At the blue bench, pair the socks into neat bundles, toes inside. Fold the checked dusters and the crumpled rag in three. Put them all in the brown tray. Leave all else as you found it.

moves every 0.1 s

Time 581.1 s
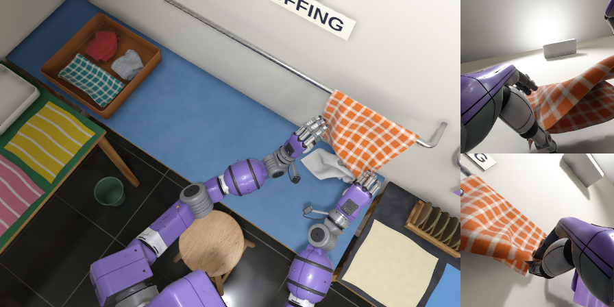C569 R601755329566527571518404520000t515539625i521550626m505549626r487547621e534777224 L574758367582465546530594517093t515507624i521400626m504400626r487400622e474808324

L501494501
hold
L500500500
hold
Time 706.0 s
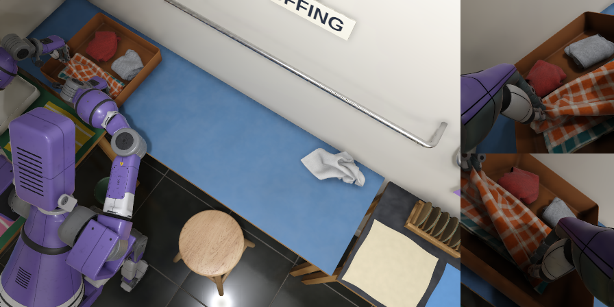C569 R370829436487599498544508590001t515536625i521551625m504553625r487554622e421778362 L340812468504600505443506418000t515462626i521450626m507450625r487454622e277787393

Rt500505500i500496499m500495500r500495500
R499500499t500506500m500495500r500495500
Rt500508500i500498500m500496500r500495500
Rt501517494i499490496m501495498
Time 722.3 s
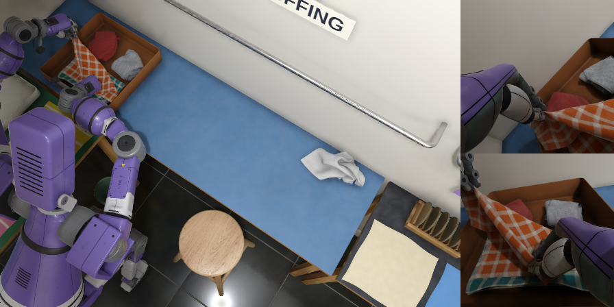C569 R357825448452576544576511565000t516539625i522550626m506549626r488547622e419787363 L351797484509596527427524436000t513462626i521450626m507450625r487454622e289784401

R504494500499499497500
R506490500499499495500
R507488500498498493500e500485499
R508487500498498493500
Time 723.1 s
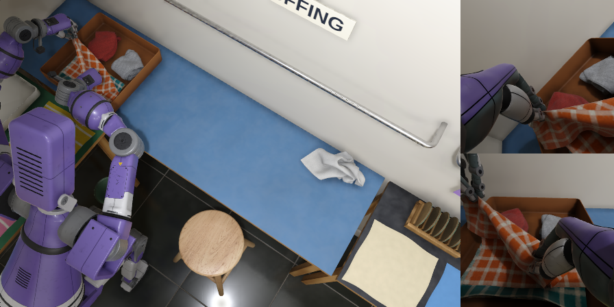C569 R363817448463585538573502568000t516539625i522550626m506549626r488547622e419779362 L351797484509596527427524436000t513462626i521450626m507450625r487454622e289784401

R504493500499499496500
hold
hold
hold
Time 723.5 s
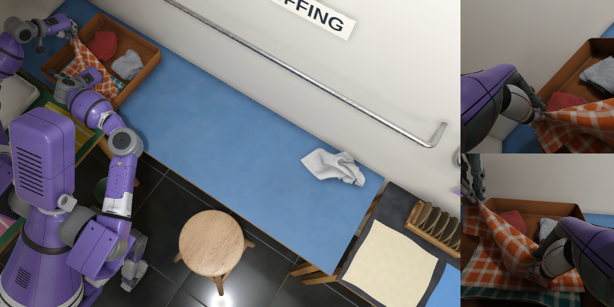C569 R364816448466586537573500569000t516539625i522550626m506549626r488547622e418778362 L351797484509596527427524436000t513462626i521450626m507450625r487454622e289784401

hold
hold
hold
hold
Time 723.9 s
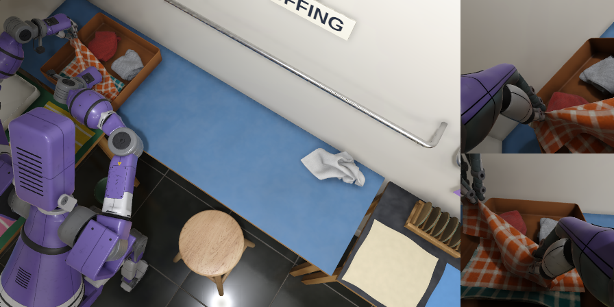C569 R364816448466586537573500569000t516539625i522550626m506549626r488547622e418778362 L351797484509596527427524436000t513461626i521450626m507450625r487454622e289784401

hold
hold
hold
hold
R500499500
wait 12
R501499500
R505494501500499497500 L499499499500499500500
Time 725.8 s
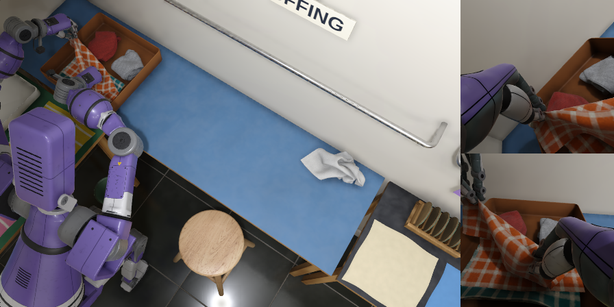C569 R364816448466586537573500569000t516539625i522550626m506549626r488547622e418778362 L351797484509596527427524436000t513461626i521450625m507450625r487454622e289784401

R511488501500498494500 L498497498500497499500
R516480501499497491500 L496495496500496498500
R517475501499496490500 L494493495499496497500
R516471500499496488500 L492490493499496497500
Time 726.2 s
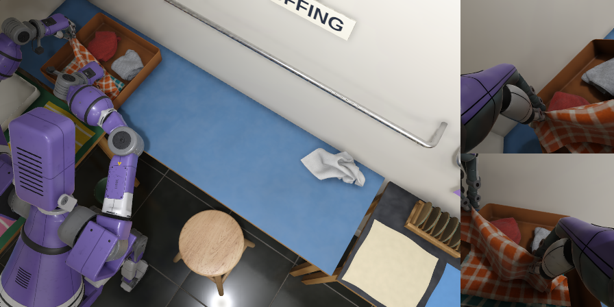C569 R370808448474590535569492572000t516539625i522550626m506549626r488547622e420773361 L349795482510596527431526432000t513461626i521450625m507450626r487454622e287784400

R513471498499496488500e498477495 L491488492499495497500e494499497
R509470496500496487500 L490486491500495497500e489496493
R506469495501496487500 L489485490501496497500e486496490
R502469493501495488500 L488482487501497496500e485497489
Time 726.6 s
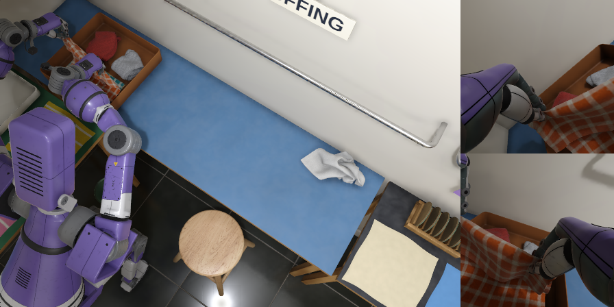C569 R374798447487593533564482575000t516539625i522550626m506549626r488547622e419764359 L346790479512596527436528428000t513461626i521450625m507450626r487454622e282783397

R500467492502495488500 L488478485501497495500e485496489
R499468491502495487500 L486476483502496495500
R497469491502495487500 L486476481502497495500
R494469489502495489500 L486475481502497495500
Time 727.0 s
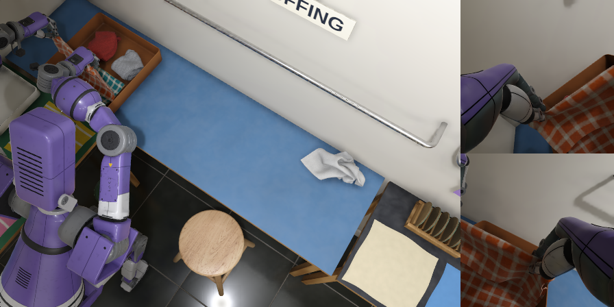C569 R375783443503593535552468579000t516539625i522550626m506549626r488547622e417756357 L340780472517594531442535426000t513461626i521450625m507450626r487454622e276781392

R493471487502496491500 L486476481502498495500
R491473485502496491500e495480490 L485478481502498496500
R489474483502496491500 L485479480502498496500
R487478482502497492500 L486482479502499496500
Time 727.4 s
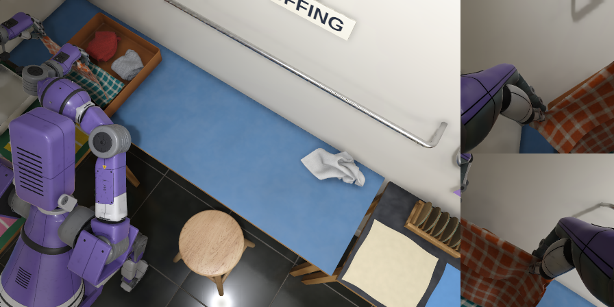C569 R371771437513591539542459581000t515539625i522550626m506548626r488547622e415748353 L334770464522591534447541425000t513462626i521450625m507450626r487454622e270781386

R488484483502497494500 L487486481502499497500
R490488486501498495500 L488490484502499498500
R493492489501499497500 L491493488502500499500
R496496493 L495497493
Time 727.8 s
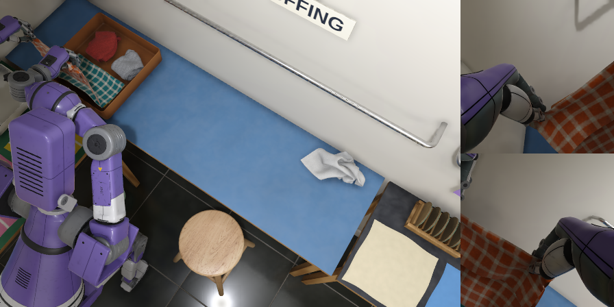C569 R367766431519589541537455581000t515539625i522550626m506548626r488547622e413744351 L330766457525589537450545426000t513462626i521450625m507450626r487454622e265781381

hold
R500500500
hold
hold
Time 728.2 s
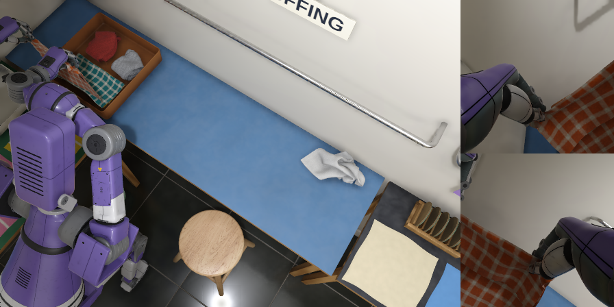C569 R367765431519589541537455581000t515539625i522550626m506548626r488547622e413744351 L329765457525589537449545427000t513462626i521450625m507450626r487454622e265781380

R501504502501499501500 L502500501501500501500
R503510503501499503500 L504501503502500503500
R505516505502500505500 L506503505503500504500
R505519506503500506500 L506506505504500505500
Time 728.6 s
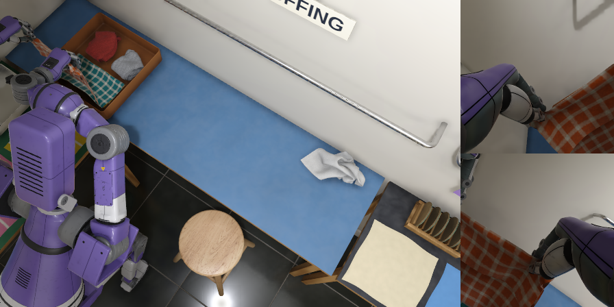C569 R368769432515589543538455580000t515539625i522550626m506548626r488547622e415746352 L331766458522589540448545428000t513462626i521450625m507450626r487454622e265781381

R504521506502500504500e509508504 L505512505
R504521506 L505519506
R504520507 L504522507
R505519509e505515507 L505520509
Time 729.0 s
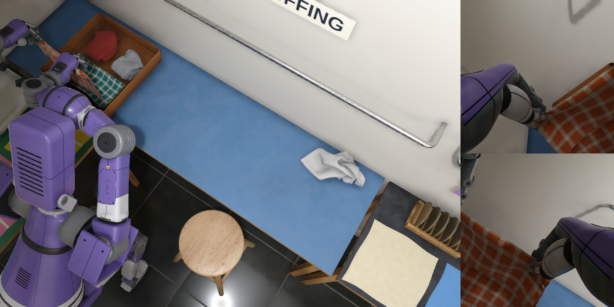C569 R369777435512589545540455580000t515539625i522550626m506548626r488547622e418750354 L333772460520589542447545429000t513462626i521450625m507450626r487454622e265782380

R508517511e505519509 L508517512
R509515512500501500500 L510515514500501500500
R509515513 L510515514
R509515513 L509515514
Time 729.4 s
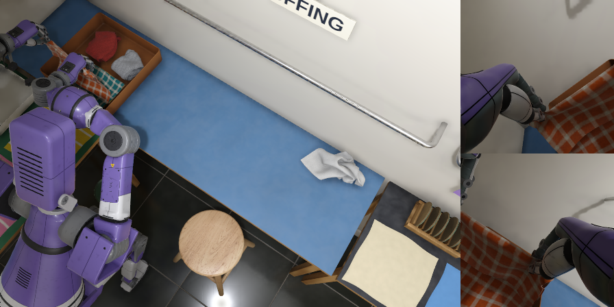C569 R372783439512589544541455579000t515539625i522550626m506548626r488547622e420756356 L336778465520589541446545429000t513462626i521450625m507450626r487454622e267783383

R509516513 L509516514
R509515513 L509515513
R509516512500501500500 L509516513
R509515513 L509515514
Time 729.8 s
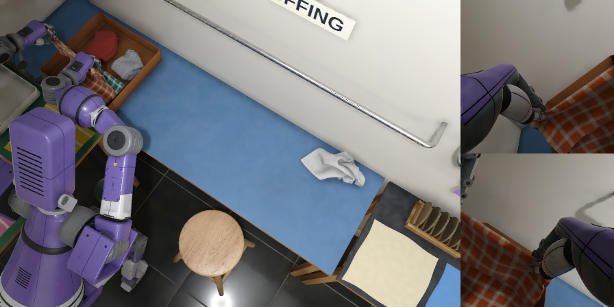C569 R376790445512589544541455579000t515539625i522550626m506548626r488547622e421761358 L340786471520589541446545429000t513462626i521450625m507450626r487454622e269784386

R508515513e501518506 L509516513500501500500
R509516513e502519506 L509516513
R509516512 L509515513e507501507
R509516513 L509515514e507499507
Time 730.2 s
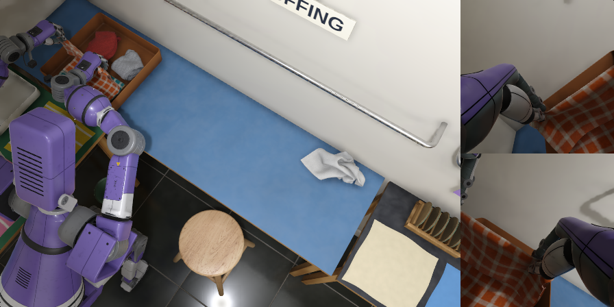C569 R379796450513589544541455579000t515539625i522550626m506548626r488547622e422767360 L343791476520589541445545430000t513462626i521450625m507450626r487454622e272786389

R509515513 L509515513e508501507
R509516513 L509516513
R509514512e501516503 L508515512
R507514511e500521504 L507513511
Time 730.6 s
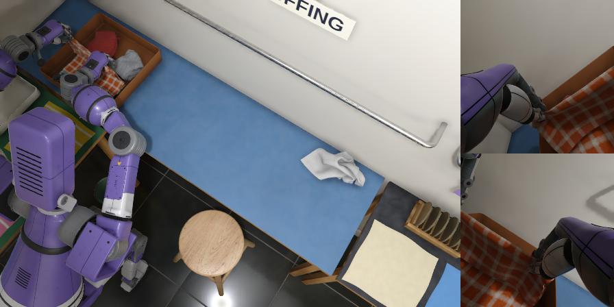C569 R384803456513589544541455579000t515539625i522550626m506548626r488547622e422772361 L348798482520589541445545430000t513462626i521450625m507450626r487454622e276787392

R506510509 L505510509
R505507506 L505507506
R503504503 L502504503
L501502501
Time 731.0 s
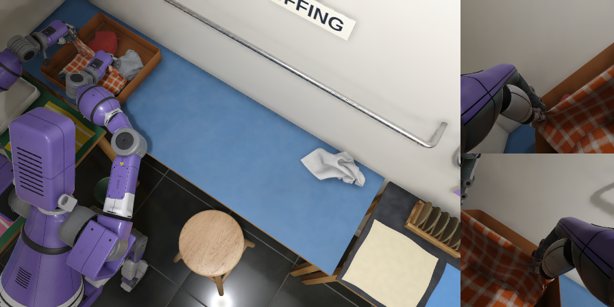C569 R386806458513589544541455579000t515539625i522550626m506548626r488547622e422776362 L349802484520589541445545430000t513462626i521450625m507450626r487454622e278788394

hold
R500500500 L500500500
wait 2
R499502499 L498501498
R498504497500499500500 L496503494500499500500
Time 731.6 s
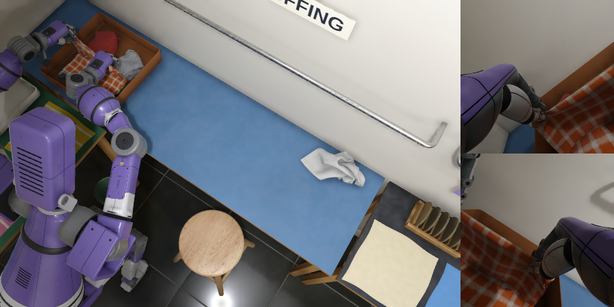C569 R385807458512589544541455579000t515539625i522550626m506548626r488547622e421777362 L349802484520589541445545430000t513462626i521450625m507450626r487454622e278788394

R497507494500498500500 L494506491500498500500
R496508492500497500500 L492508488500497500500
R495508491 L491509486500497500500
R494507490499498500500 L490509486499498500500
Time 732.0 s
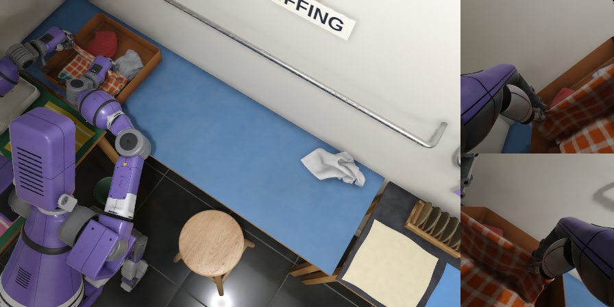C569 R383810455511589545539455580000t515539625i522550626m506548626r488547622e424778362 L346805479519589542448545427000t513462626i521450625m507450626r487454622e273788390

R493507489498498500500 L491508486499498500500
R493507489498498500500 L492509486498498500500
R493508489498498500500 L492510487498498500500
R493509490497498499500 L491511488497498500500
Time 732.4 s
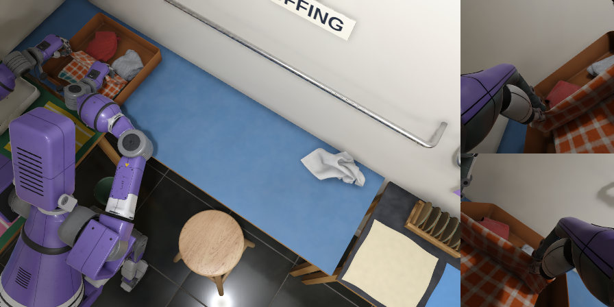C569 R381813451510590543537457582000t515539625i522550626m506548626r488547622e426779361 L343809474518590541450544425000t513462626i521450625m507450626r487454622e268788385

R494510491497498499500 L492512489497499501500
R494510492497498500500 L492513489497499501500
R495510492497499500500e500510501 L493514490497499500500
R495511492496499500500e501512500 L494515490496498500500
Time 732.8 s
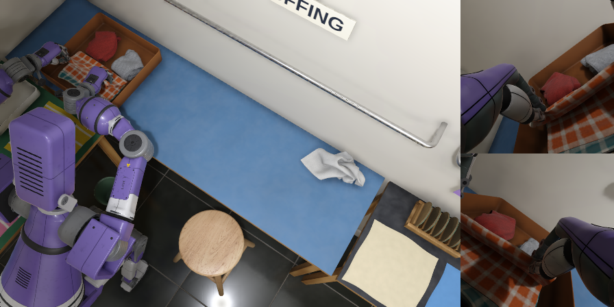C569 R378818447510592539534461585000t515539625i522550626m506549626r488547622e426781361 L339815469516591537452540422000t513462626i521450625m507450626r487454622e265787381

R495512493496499500500 L494515491496499501500
R496512494496499500500 L495515492496499501500
R496512494495499500500 L495515493495499501500
R496511495495499500500 L496514494495499501500
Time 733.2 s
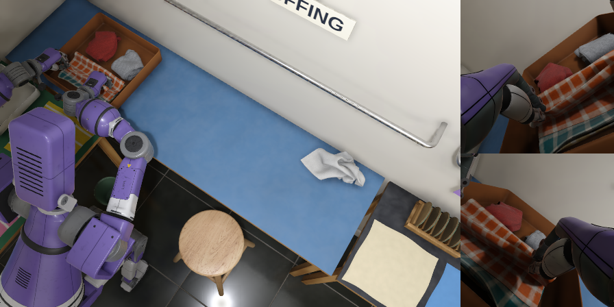C569 R376823444509594533533466588000t515539625i522550626m506549626r488547622e426785362 L337821465515594531452534419000t513461626i521450625m507450626r487454622e264787379

R497509496496499500500 L497511496496500501500
R498507497497499500500 L497509497497500500500
R499504498 L498505498498500500500
hold
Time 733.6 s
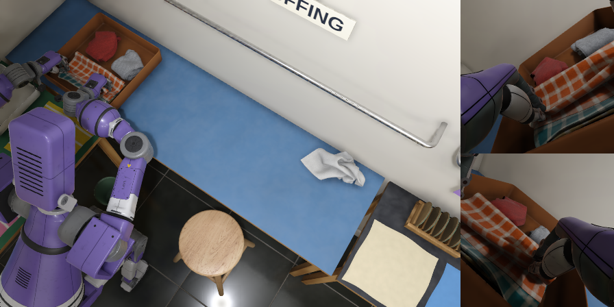C569 R376825443509595530532469589000t515539625i522550626m506549626r488547622e425786362 L336824464514595528452531418000t513461626i521450626m507450626r487454622e263787379

hold
hold
hold
hold
hold
hold
hold
L500501500
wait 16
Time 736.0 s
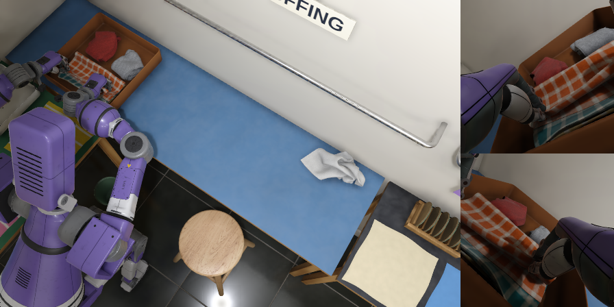C569 R376825443509595530532469589000t515539625i522550626m506549626r488547622e425786362 L336824464514595528452531418000t513461626i521450626m507450626r487454622e263787379

R499501499499501500500 L500500500498500501500
R499501498498503500500 L499501499496502502500
R498502498497504500500 L499502498495504503500
R497502497497505501500 L498503498493504504500
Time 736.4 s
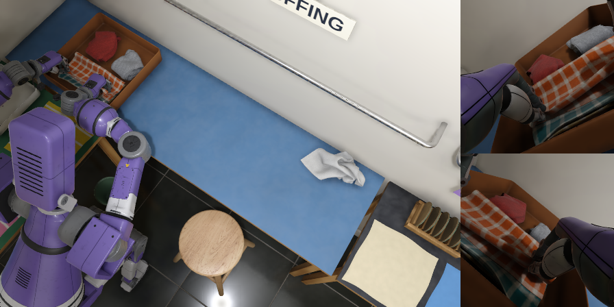C569 R375826442510596526536472589000t515539625i522550626m506549626r488547622e424786362 L335825463512597522448525418000t513461626i521450626m507450626r487454622e264787380

R497502496496506501500 L499503498492505505500
R497502496496506501500 L499503498492505505500
R498502497496505500500 L498503498493504504500
R498502497497504500500 L498503498494504504500
